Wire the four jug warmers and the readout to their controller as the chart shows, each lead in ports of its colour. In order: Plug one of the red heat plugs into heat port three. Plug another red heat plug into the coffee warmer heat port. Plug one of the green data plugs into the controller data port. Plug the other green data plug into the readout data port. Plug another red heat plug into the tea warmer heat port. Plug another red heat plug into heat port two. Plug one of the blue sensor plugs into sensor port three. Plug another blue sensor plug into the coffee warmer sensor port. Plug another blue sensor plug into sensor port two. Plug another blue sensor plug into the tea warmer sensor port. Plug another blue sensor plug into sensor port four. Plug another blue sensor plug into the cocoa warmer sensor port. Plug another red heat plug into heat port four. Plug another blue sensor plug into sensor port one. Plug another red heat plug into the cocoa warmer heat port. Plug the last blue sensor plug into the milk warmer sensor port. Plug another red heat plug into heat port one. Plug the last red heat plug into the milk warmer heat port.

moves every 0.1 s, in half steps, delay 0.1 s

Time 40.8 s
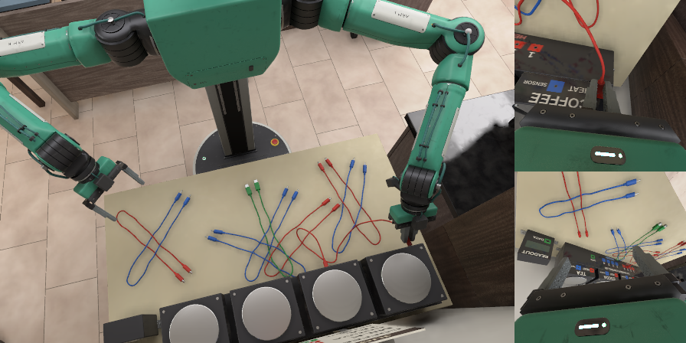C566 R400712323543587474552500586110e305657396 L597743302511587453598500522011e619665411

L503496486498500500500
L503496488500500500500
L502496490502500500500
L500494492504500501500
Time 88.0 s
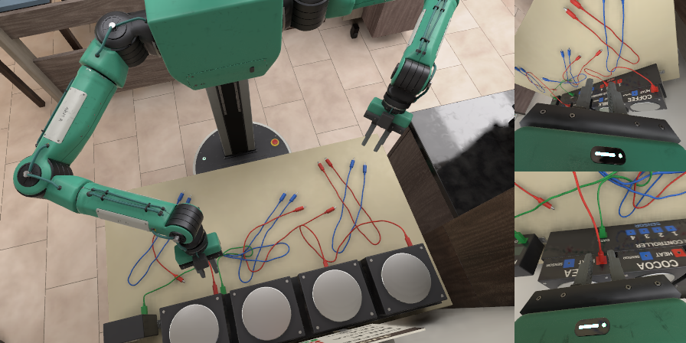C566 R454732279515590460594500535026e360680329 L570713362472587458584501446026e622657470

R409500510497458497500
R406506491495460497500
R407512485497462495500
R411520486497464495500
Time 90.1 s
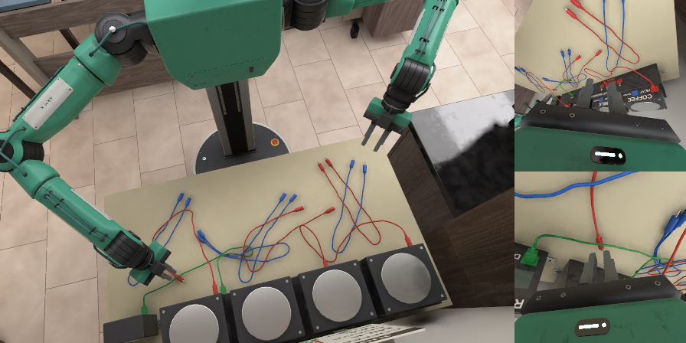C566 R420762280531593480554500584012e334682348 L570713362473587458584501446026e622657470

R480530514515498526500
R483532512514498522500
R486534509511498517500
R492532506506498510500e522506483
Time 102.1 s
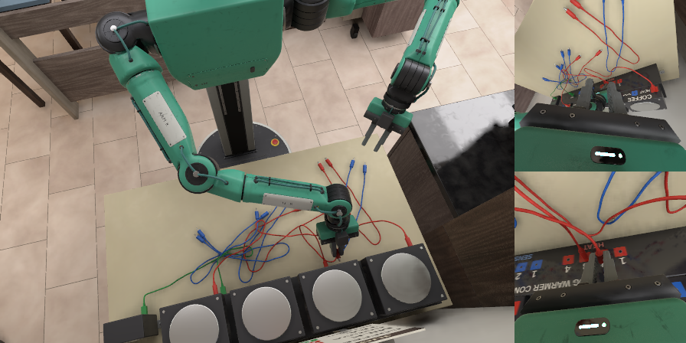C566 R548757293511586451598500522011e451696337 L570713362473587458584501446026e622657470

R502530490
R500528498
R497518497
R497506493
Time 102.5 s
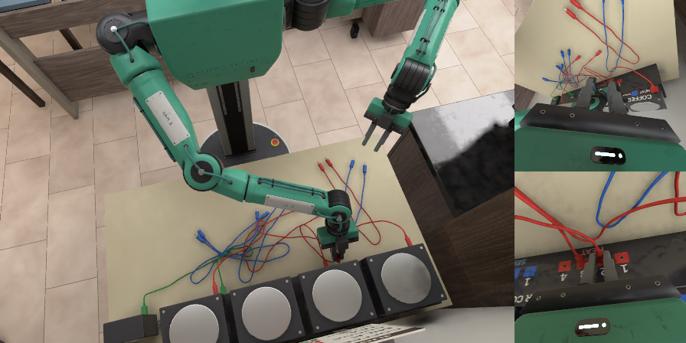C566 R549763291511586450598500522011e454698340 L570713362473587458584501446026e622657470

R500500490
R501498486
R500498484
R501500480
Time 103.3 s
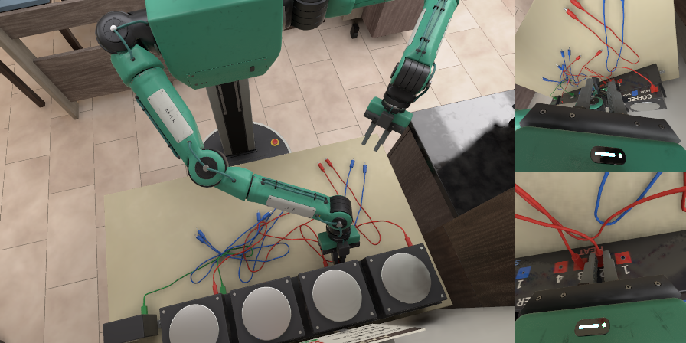C566 R550764288511587451598500522011e457698342 L570713362473587458584501446026e622657470

R496498499
R495498505
R494498507
hold
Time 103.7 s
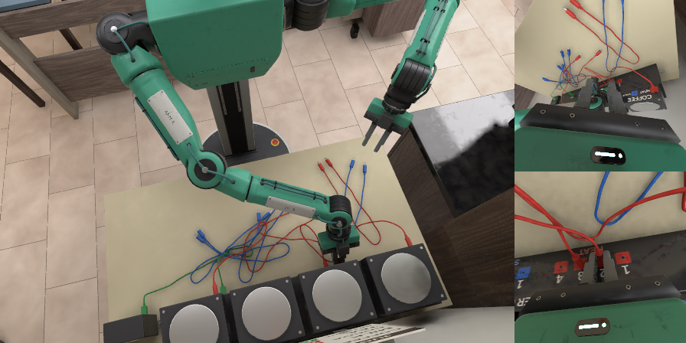C566 R550764288511586450598500522011e456698341 L570713362472587458584501446026e622657470

hold
R495496505500502500511
hold
hold
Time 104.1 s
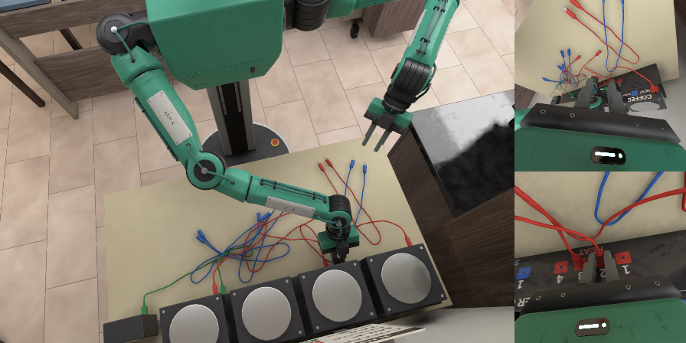C566 R550764288511586450598500522023e455698341 L570713362472587458584501446026e622657470

hold
R499494504 L498500502500502500500
R496476518e494488490 L500506502500514500500
R490458535500498500504 L503514505498528500500
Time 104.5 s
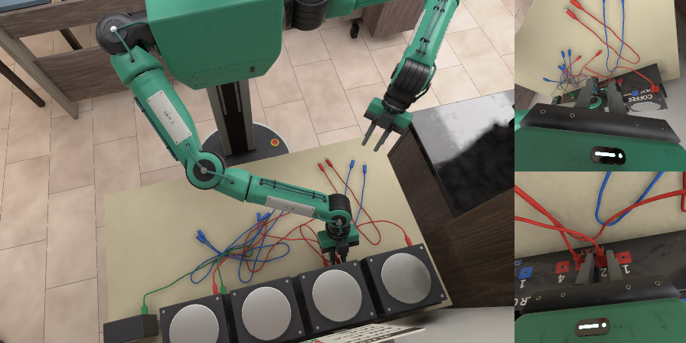C566 R549763289511586450598500521022e455698341 L570713362472587459583501444026e622657470

R480452559500492500500 L503522507498542500500
R470456575500488500500 L504528509500552500500
R447460570502486500500e432500466 L504530509500554500500
R424466552502486500500e413496460 L506530508500554500500
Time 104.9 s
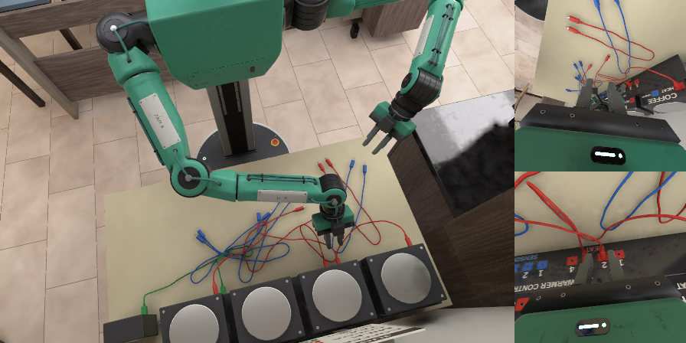C566 R545754302514586450596500528026e446697335 L572718363459586470560501420026e622658468

R407468532502486500500e400496461 L506530508500556498500
R397470519502484500500e395494466 L505530507500556498500
R394470513500484500500e392488471 L506530508500554500500
R396472515500486502500 L506530510500554500500
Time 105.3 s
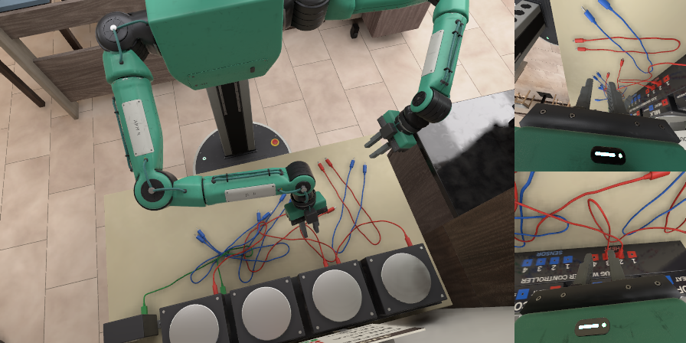C566 R525747308520586453592500538026e425696326 L573725365451586489523501403026e624660460

R396470515502486502500 L508530510498554500500
R396470513502484500500 L508530508498554500500
R394470513500486500500e388476495 L506528508500554498500e503508443
R394472515500486500500e389472501 L505526507500552498500
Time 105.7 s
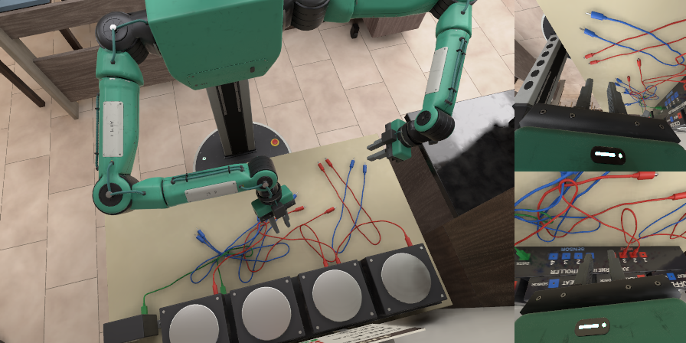C566 R504741310525586455588500548026e401693323 L576732366450586509483500401026e625662451

R396472513502484500500e389470509 L507526506498550498500
R396470513502486502500 L506528510500550500500
R394470515500486502500 L506526508500550500500
R396472515500484500500 L507526506498548498500
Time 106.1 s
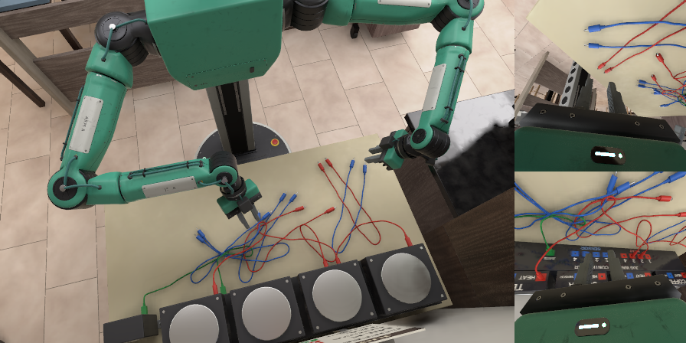C566 R482735313529586458582500557026e376687325 L577739368457586527447500415026e625664440

R394470513502484500500 L506526508498548498500
R394470513502486500500e388456550 L506526508500546500500
R396470513500486500500 L506524508500546500500
R396470515500486500500 L506526508500546498500
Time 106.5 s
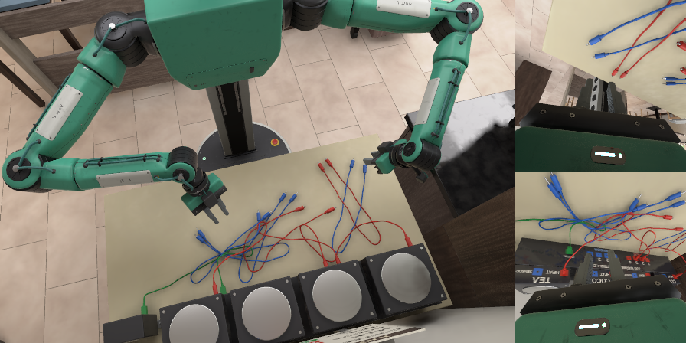C566 R459729316534586462575500566026e351680334 L579745369469586540421500439026e624667432

R398470516500486500500 L506526508500546498500
R398472514500484500500 L507524506498546500500
R397472511502484500500 L507524506498548500500
R397470509502486500500 L506526508500548500500e493506470
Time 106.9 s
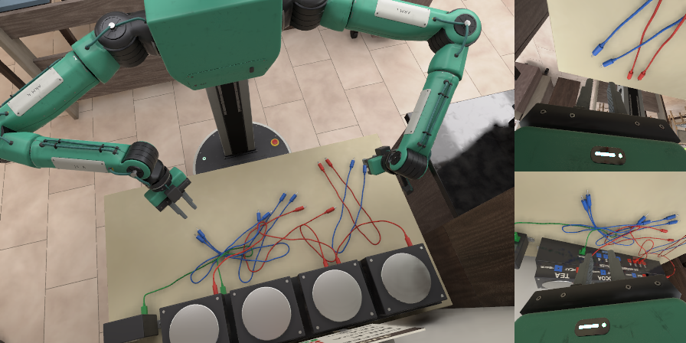C566 R437723318538586466567500575026e328671352 L581750370485586548405500470026e622669425

R399470510500486500500 L506526508500546500500e491504467
R400472514500486502500 L509524506498544500500
R399470518500486502500 L507520506498538500500
R403470519500486500500 L505516505500528500500
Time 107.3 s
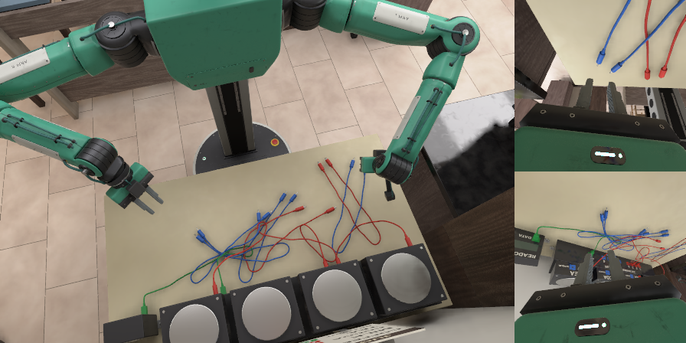C566 R415717321540587471559500581026e312662376 L583756371501586550400499504026e621671419

R421476515500488500500 L503508503500516500500
R443484507500490500500
R470492503
hold
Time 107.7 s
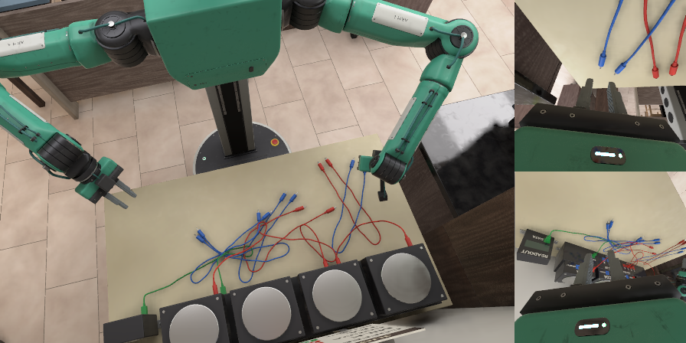C566 R400712323543586474552500586026e305657396 L583758371506586550401499514026e620672418

hold
hold
hold
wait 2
R501500504 L502500502
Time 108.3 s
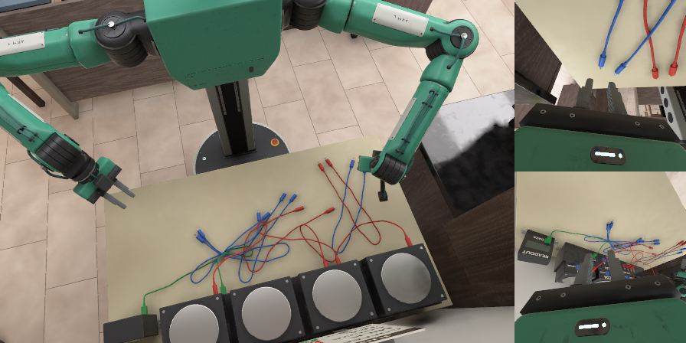C566 R400712323543586474552500586026e305656397 L583758371506586550401499514026e620672418

hold
hold
hold
L500526502500502498500
L502552502498504498500
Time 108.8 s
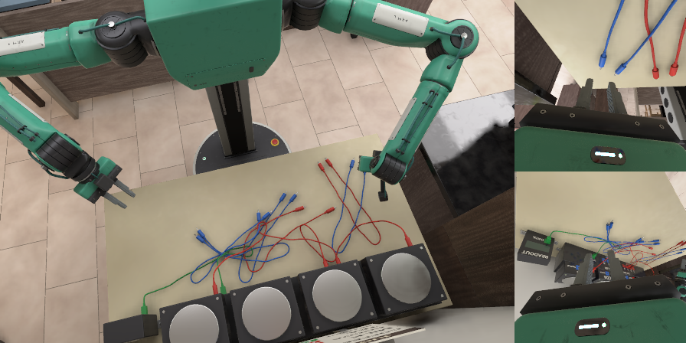C566 R400712323543586474552500586026e305656397 L583758371506586550401499514026e621672418

L502564502
L502560502
L501546504
L499528504
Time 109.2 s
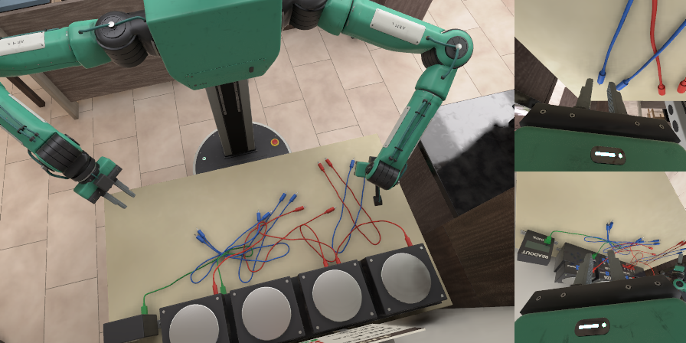C566 R400712323543586474552500586026e305656397 L584770371508586550401500516026e619677415

L500512502
R500498502
hold
hold
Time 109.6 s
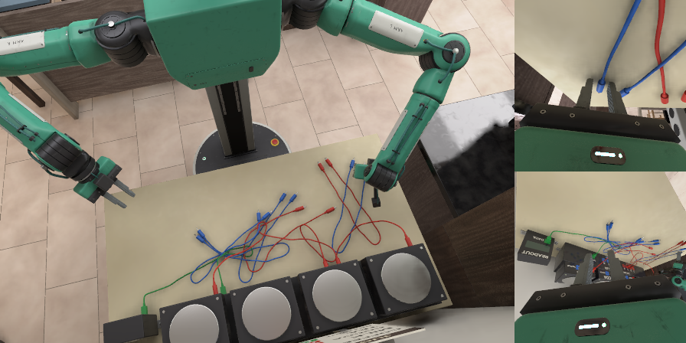C566 R400712323543586474552500586026e305656397 L584774372508587549401500515026e618678414

L500504502500500500474
hold
hold
hold
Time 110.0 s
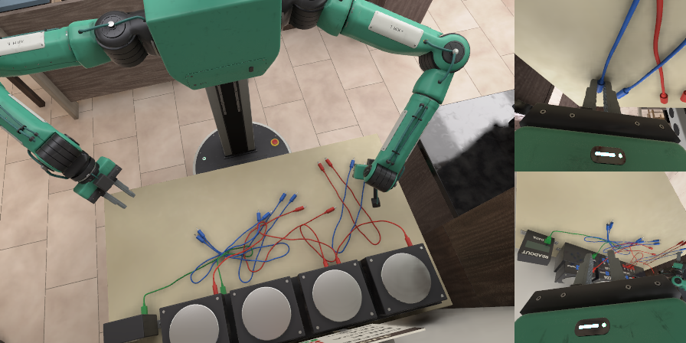C566 R400712323543586474552500586026e305656397 L584773371508586550401500516012e618679414

hold
hold
hold
L499478494498498500500
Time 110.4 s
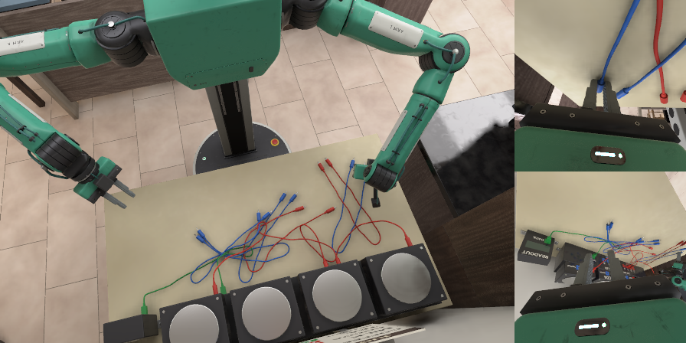C566 R400712323543586474552500586026e305656397 L584774371508586550401500516012e618679414

L495452487498492500500e503478497
L481438477500474500500
L465440472500454500500
L451454462500444500500
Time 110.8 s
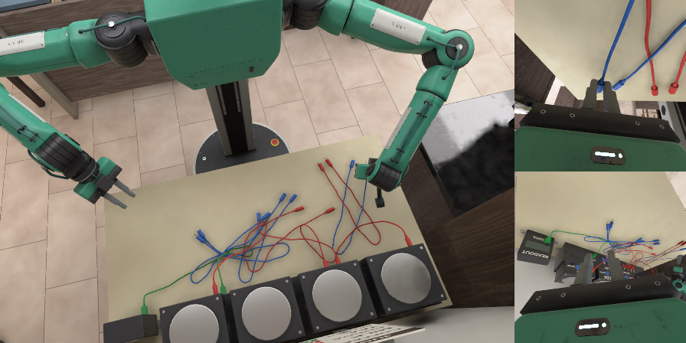C566 R400712323543586474552500586026e305656397 L582766368504587550400501507012e619675414

L444468458500442502500
L439474453500442502500
L439472451500442500500e492502480
L439468453500442500500e493494478
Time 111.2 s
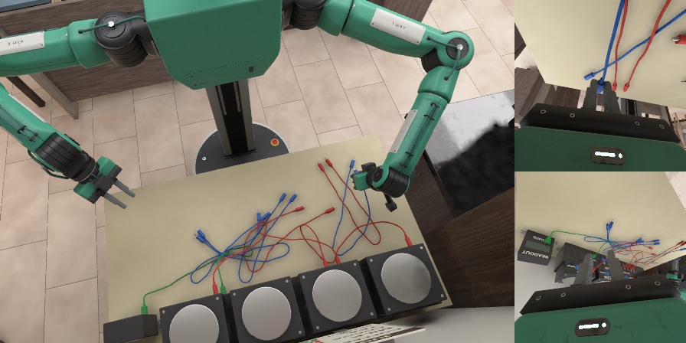C566 R400712323543586474552500586026e305656397 L570758359483587547406501465012e618675411

L437466453500442502500
L439466453500442502500
L439468453500442502500
L439468453498442500500
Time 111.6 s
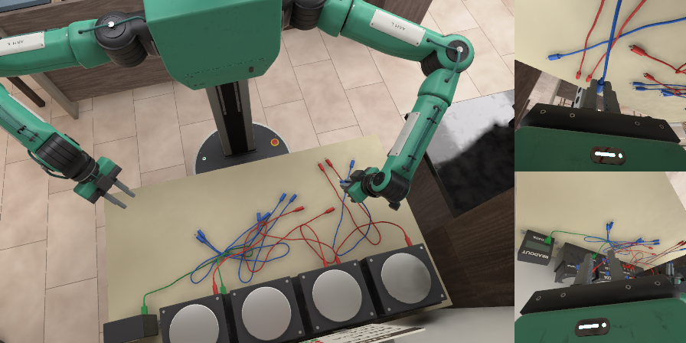C566 R400712323543586474552500586026e305656397 L557751348465587535430501428012e616675408

L439468453498442500500
L439470451500442502500e495496487
L439472451500442502500e494492482
L441476452500442500500e492492480
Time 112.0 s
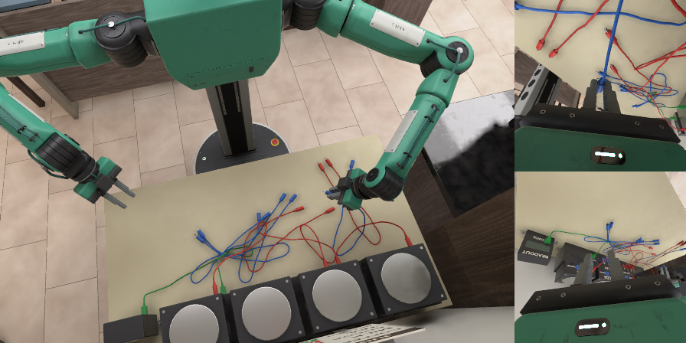C566 R400712323543586474552500586026e305656397 L544745337453587517467500406012e616674405

L441480452498440500500e490498479
L439484453498440502500e487500475
L439488453500442502500e483496465
L439490451500442500500
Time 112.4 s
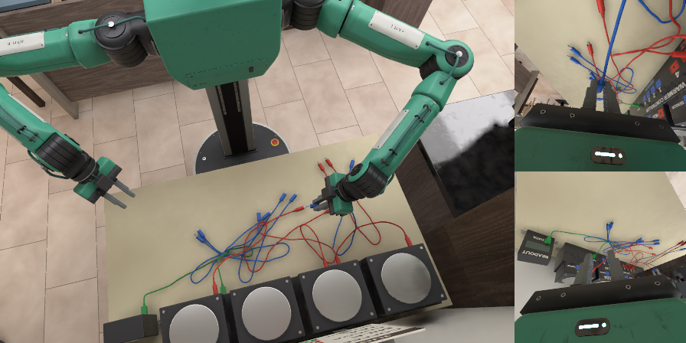C566 R400712323543586474552500586026e305656397 L531741326451587495511500401012e614673401

L441494452500442500500
L441498454500442500500
L441500454500440500500
L439500453498440500500
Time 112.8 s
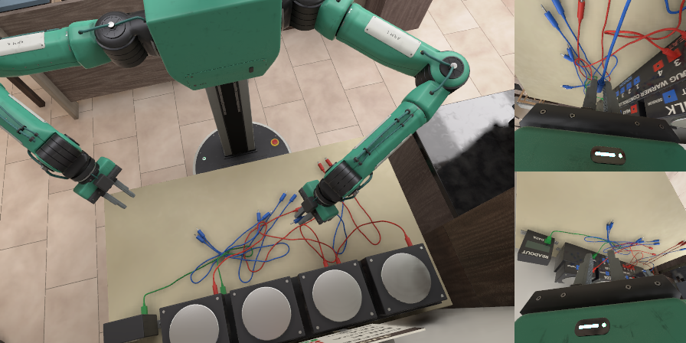C566 R400712323543586474552500586026e305656397 L518740315458587475551500414012e608673391

L441502452498440500500
L441502452498440502500
L441502454500442502500
L443504454500442500500e421526435
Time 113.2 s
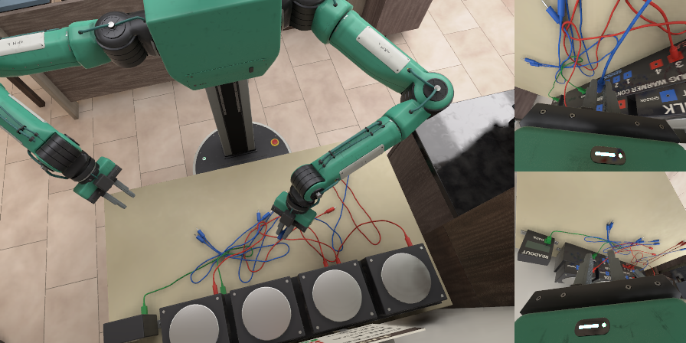C566 R400712323543586474552500586026e305656397 L505740304473587458583499444012e596677377

L445506453500442500500e412522435
L455516455500444500500
L465530457500446500500
L478546460498450500500
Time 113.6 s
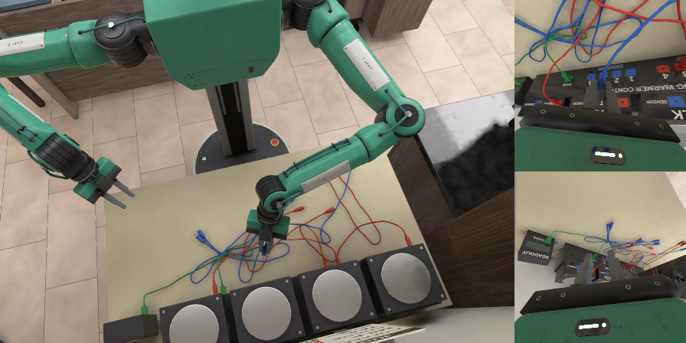C566 R400712323543586474552500586026e305656397 L493743293492587451599500483012e578683364

L488558462498454500500
L498558471500464500500e443536487
L504550481500476500500e461524493
L506528491500488500500
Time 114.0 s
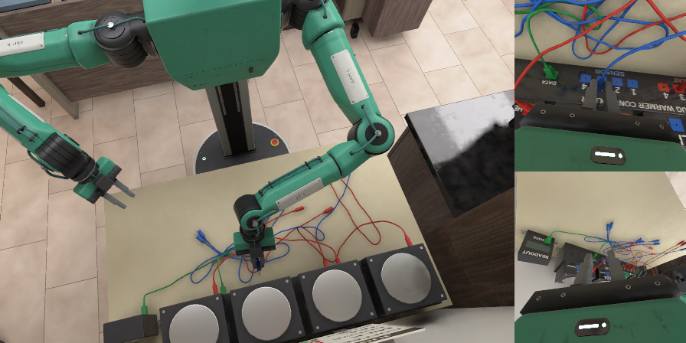C566 R400712323543586474552500586026e305656397 L489754285509587451599499517012e563691358

L504508499
hold
hold
hold
